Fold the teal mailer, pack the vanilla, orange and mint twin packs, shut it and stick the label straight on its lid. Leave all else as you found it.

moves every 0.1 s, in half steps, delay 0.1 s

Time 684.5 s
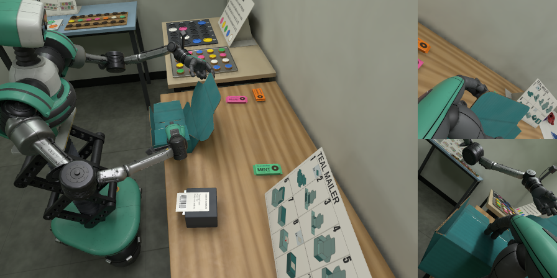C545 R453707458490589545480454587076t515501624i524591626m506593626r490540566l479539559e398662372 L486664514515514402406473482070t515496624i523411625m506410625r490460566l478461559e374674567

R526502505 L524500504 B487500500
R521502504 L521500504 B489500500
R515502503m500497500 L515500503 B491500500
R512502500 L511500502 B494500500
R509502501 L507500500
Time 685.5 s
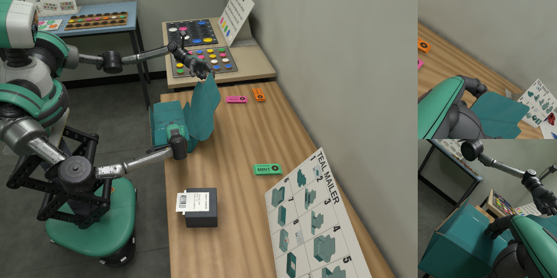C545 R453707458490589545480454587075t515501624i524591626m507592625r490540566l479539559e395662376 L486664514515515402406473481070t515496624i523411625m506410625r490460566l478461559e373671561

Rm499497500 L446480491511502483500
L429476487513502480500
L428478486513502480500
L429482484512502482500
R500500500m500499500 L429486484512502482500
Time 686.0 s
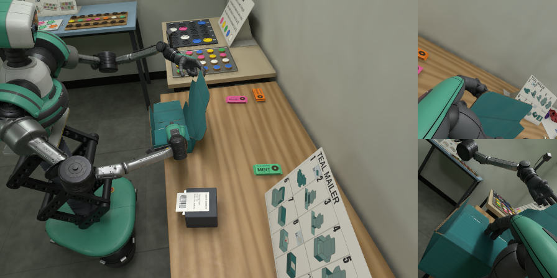C545 R453707459490589545480454586075t515501624i524591626m506591625r490540566l479539559e395662377 L474660512517521404403487480070t515496624i523410625m506410625r490460566l478461559e362675569

L429490484512502482500
L429496484513502480500
L427498483512502482500e441496535
L431500486511502483500
L456500490507502490500
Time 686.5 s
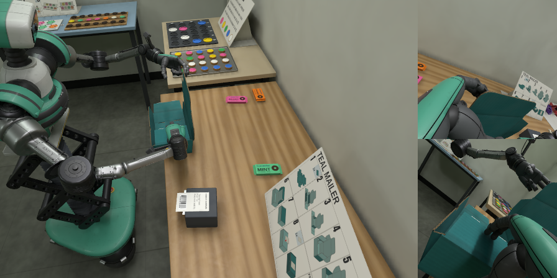C545 R453706458490589545480454586075t515501624i524591626m506591625r490540566l479539559e395662376 L455658508521529407402506480070t515496624i523410625m506410625r490460566l478461559e347677578

Rm500500501 L483500496
hold
Rm499501500 Li501501500
Rm499501500 L500500500500500500500
L500500500
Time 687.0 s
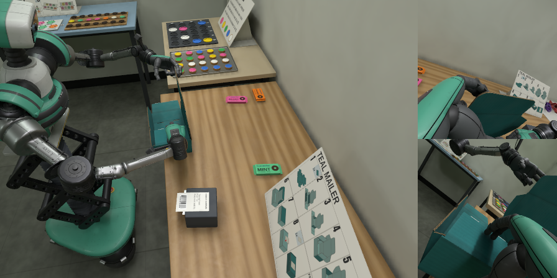C545 R453706458490589545480454586075t515501624i524591626m507591625r490540566l479539559e395662376 L450658506522531407402510481070t515496624i524410625m506410625r490460566l478461559e343676581

R497500501497504501500t500495500i500506499m500506500
R493500496493512503500t500490500i500511500m500513500
R490498493490518505500t500488499m500519500
R490496493490520505500i500506499m500516499 Li499501500
R490496493490520505500i500503499m500510499
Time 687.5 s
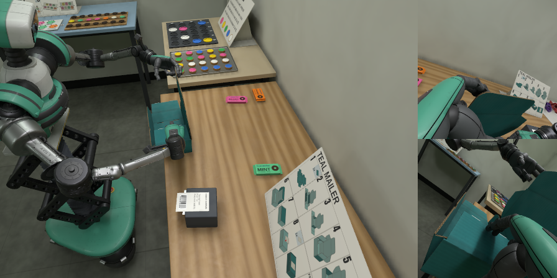C545 R452707458492590542487457589096t515491624i524603625m506605625r490540566l479539559e393661373 L450658506522531407403510480070t515496624i524411625m506410625r490460566l478461559e343676581

R490498493488520507500i500504499m500499500
R488498492489522510500i500504499m500494501
R487496494491524513500i500502499
R486496496492524519500m500494501
R485496497491526521500i500501500m500494501
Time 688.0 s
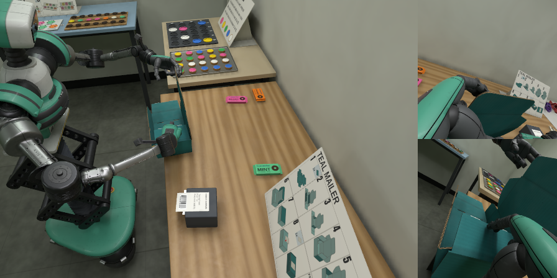C545 R450706456492593536505465593096t515488623i524606624m506611625r490540566l479539559e389657366 L450658507522530407403511480070t515496624i524411625m506410625r490460566l478461559e343676581

R485496497491526521500m500494501 Li500501501
R485496497494526520500
R484498499497526522500m500494501
R484498499502526525500
R484498502506526528500
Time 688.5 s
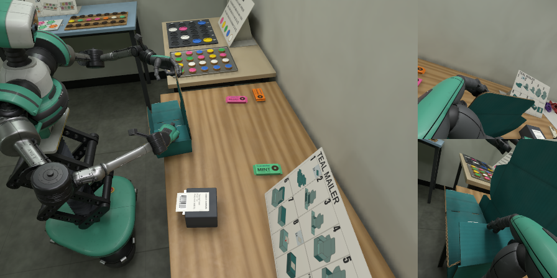C545 R445705455483593534535474590096t515488623i524606624m507608625r490540566l479539559e386653362 L450658507522530407403511480070t515496624i524411626m506410625r490460566l478461559e343676581

R486498503507526529500i500499500
R485500505507526529500 Li500500499
R485500505509526527500
R485502505512526522500
R485504505513524516500
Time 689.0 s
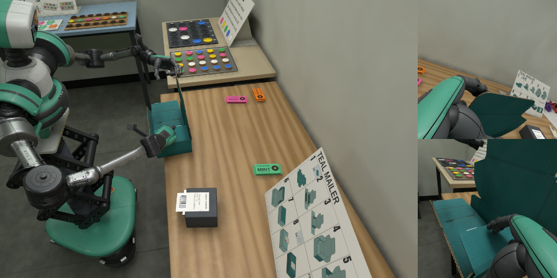C545 R442703456471584546561480577096t515488623i524605624m507606625r490540566l479539559e383652359 L450658506522531407403510480070t515496624i524411625m506410625r490460566l478461559e343676581

R488506504513522509500
R488506507516520505500m498496500
R488508507516520505500
R488508507515522503500m498497501
R491506503511516502500
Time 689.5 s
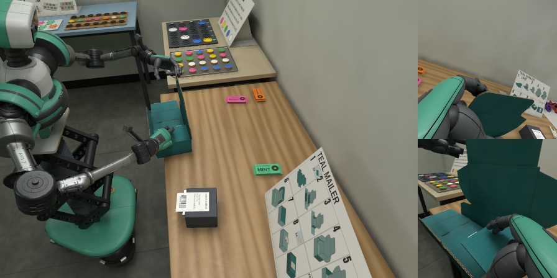C545 R439704459474574562576476560096t515488623i524605624m506605625r490540566l479539559e378653355 L450658506522531407403510480070t515496624i524411625m506410625r490460566l478461559e343676581

R494504501506508502500m499498501
hold
hold
R503502502500498500500t500502501i500493501m500496500
R505502503501498498500t500508501i500491501m500492500
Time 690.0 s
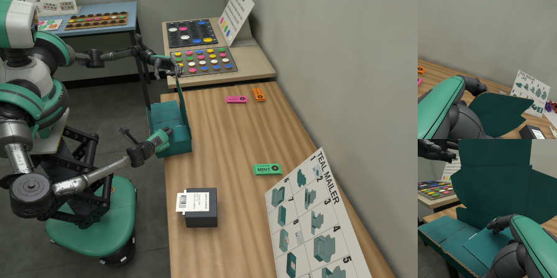C545 R438704459479570568581474552096t515488623i524605624m506606625r490540566l479539559e375654354 L450658506522531407403510480070t515496624i524411625m506410625r490460566l478461559e343676581

R504502505502498497500t500511501i500492501m500488500
R504502505502500497500t500506500i500494500m500488500
R502502504502500497500t500505500i500495500m499494500
R503502502502498497500t500501500m499494500
R505502503502498497500t500509501i500497500m499496500
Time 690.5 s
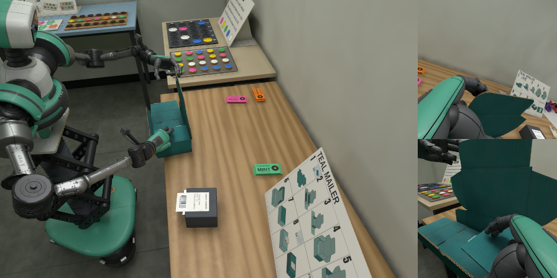C545 R439705460481570569580470552083t515497624i524593625m507597625r490540566l479539559e375656354 L450658506522531407403511480070t515496624i524411625m506410625r490460566l478461559e343676581

R507502504503498495500t500521501i500492501m499490500r500500498l500500498
R504502505t501529500i499488501m499487500r500500497
R504502505502498497500t501517500i499493501m499492500r500500497l501500497
R503500502t500510498i500492499m500491499r500500497
Rt500505498i500492498m500490499r500500497l501501498
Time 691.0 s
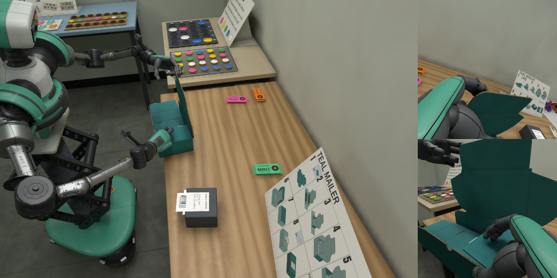C545 R440705461482569570578466553049t516520625i523582626m506587625r490540563l479539557e375658355 L450658506522531407403511480070t515496624i524411625m506410625r490460566l478461559e343676581

Rt499503499i500494499m500492500r500500497l500500498
Rt499501500i500497500m500494501r500500497l500500498
Rr500501498l500501498 Li500500501
Ri501499500
Ri501498500m499496500r500501501l500501500
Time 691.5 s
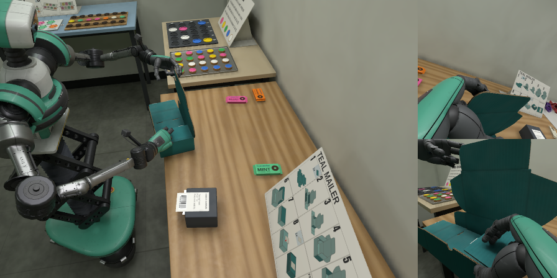C545 R440705461482569571578466553041t516521624i523574625m507579625r490540559l479540554e375659355 L450658506522531407403511480070t515496624i524410625m506410625r490460566l478461559e343676581

R502504501498498499500t500501500l500499502
R503506502497496498500i500499500r500500502 Li500501499
R504506501497494498500t499500500r500500503l500499502
R504506501497492498500m500499500l500500502
R506506502497492498500r500500502
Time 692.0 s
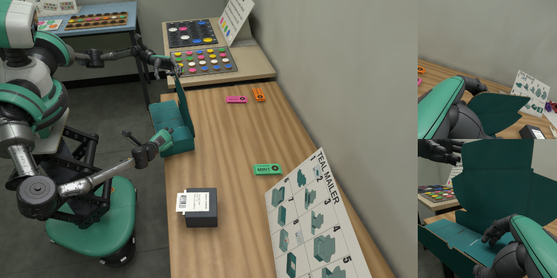C545 R441705461481570569576466555040t517520624i524572625m506577625r490541561l478540555e376659356 L449658506522531407403511480070t515496624i524411625m506410625r490460566l478461559e343676581

R506506502495494497500l501500502
R503504502497496498500r500499501
Rt499500500r500499501
R500502500
hold
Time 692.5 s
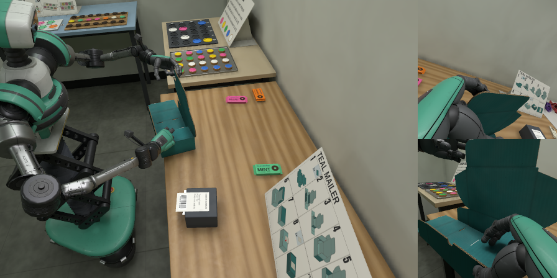C545 R441706461479572566573466560041t516519625i524572625m507577625r491540564l479540558e378660357 L449658506522531407403511480070t515496624i524411625m506410625r490460566l478461559e343676581

Ri500501501r499500501
R498502499497498501500t499497500i500505501m500503500l500500501 Li500501501
R499500497495498504500t499489500i500513500m500510500r500500502
R499500497495498504500t499483500i500518500m500515500l500499501
R499498497493496503500t499484500i500515500m500514500
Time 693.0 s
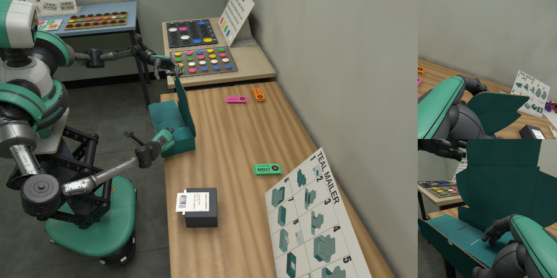C545 R441707461478573565572467561049t516515625i524578626m507581625r490540565l479540559e378659357 L450658506522531407403511480070t515496624i524411626m506410625r490460566l478461559e343676581

R497500498493496503500m499510500
R498498499493496503500t500497499m499506499
R498498499493496503500
R499500497492494502500m499501500
R498500496492492502500
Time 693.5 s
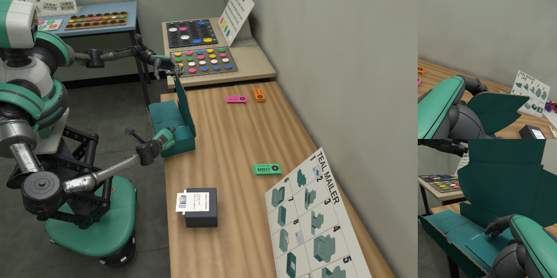C545 R441706460475575561571472564079t515500624i524593626m507596625r490540566l479539559e380657358 L450658506522531407403511480070t515496624i524411626m506410625r490460566l478461559e343676581

R499500494491490499500m499498501
R499500494491490499500m499497501 Li500500499
R499500494491490499500m499495500
R501500496491486496500m499494500
R502498497490484493500m500494500
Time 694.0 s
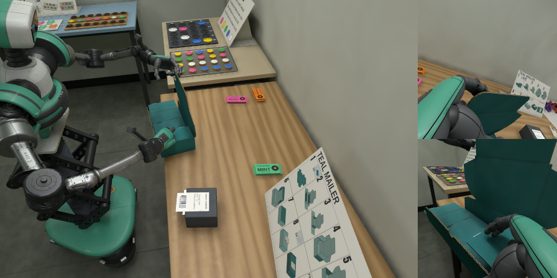C545 R440707459470580552566477572080t515500624i524593626m506598625r490540566l479539559e382655359 L450658507522531407403510480070t515496624i524411625m506410625r490460566l478461559e343676581

R504500498489480491500
R507500497489476488500m500495500
R508500498490474486500
R508500498490472486500
R508500498489472483500
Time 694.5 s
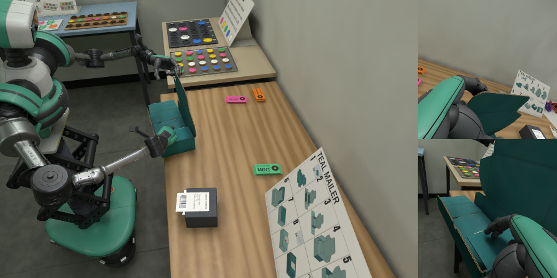C545 R441707458469586541551479583078t515500624i524593626m506593625r490540566l479539559e386655362 L450658506522531407403510480070t515496624i524411625m506410625r490460566l478461559e343676581

R510500499491472485500t500500501
R512502500494472484500m500498501
R513502502495472482500m500499501
R513502502496472481500
R512502503498472482500m499501500 Li500500501
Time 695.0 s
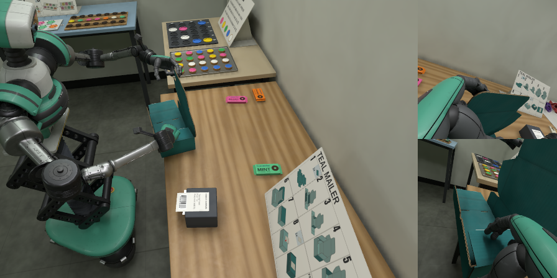C545 R444707457474593527525479594077t515500625i524593626m507591625r490540566l479539559e391655368 L450658506522531407403511480070t515496624i524410625m506410625r490460566l478461559e343676581

R512502503499472483500m499502500
R512502503499472483500
R514504504501472484500m500502500 Li500501500
R514504504503472485500
R514504504504474486500
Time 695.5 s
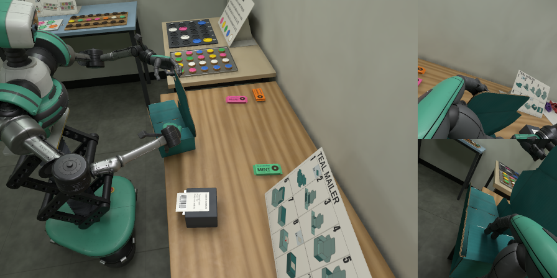C545 R448708457484597521495478597078t515500625i524593626m506593625r490540566l479539559e395656374 L450658506522531407403511480070t515496624i524410626m506410625r490460566l478461559e343676581

R514504504506474487500
R512504503506474487500
R511504505505474489500
R508502503503482492500
R503500502
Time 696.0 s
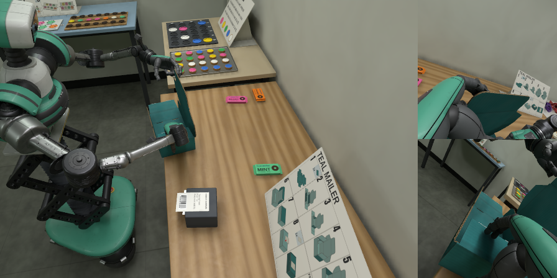C545 R452709459490597523469475592078t515500625i524593626m506594625r490540566l479539559e399658381 L450658506522531407403511480070t515496624i524410626m506410625r490460566l478461559e343676581

hold
Ri500500499
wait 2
Rm500499500
R499500497
hold
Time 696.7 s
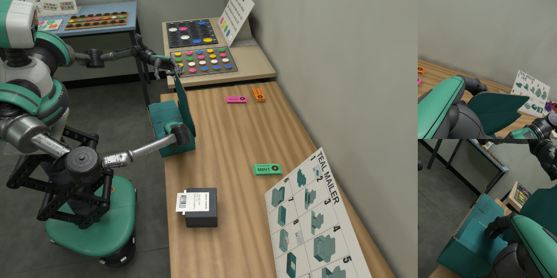C545 R452709459491597523466475591078t515500625i524593625m506594625r490540566l479539559e400658382 L450658506522531407403510480070t515496624i524410626m506410625r490460566l478461559e343676581

hold
hold
R499500502t500503499i500493500m500495500
R498500506t500509500i500487501m500489500
R497500508498498499500t500511500i500486501m500488500
R498500506t500512500i500487500m500488500
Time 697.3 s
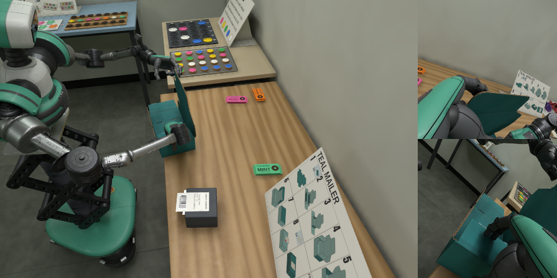C545 R452709459491597523466475591070t515504624i524587625m506590625r490540566l479539559e400658382 L450658506522531407403511480070t515496624i524410626m506410625r490460566l478461559e343676581

R499500504498498499500t500510500i500489500m500488500
R501500506497498498500t500510500i500487500m500488500
R501500506t500497500i500494500m500488500
R500502507494500498500i499493500m500494500
R501502506492500497500t500508499i499495499m500497499
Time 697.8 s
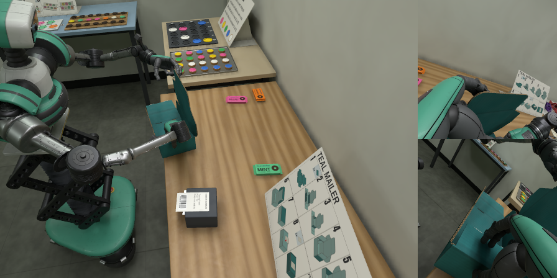C545 R452709461492597521464478591043t515513625i524570626m506572626r490540566l479539559e401658383 L450658506522531407403511480070t515496624i524410626m506410625r490460566l478461559e343676581

R502502504492500497500i499495499r500500499l500501499 L501500503
R503504502492500497500t500511499i500495499m500498499r500500498 L500500519500498500500
R502504504491500496500i500494499m500496499l500501498 L496498538499494502500
R502504504489500495500i499493498r500501498 L495498559498492503500
R502506504489500495500 L494498570498492503500
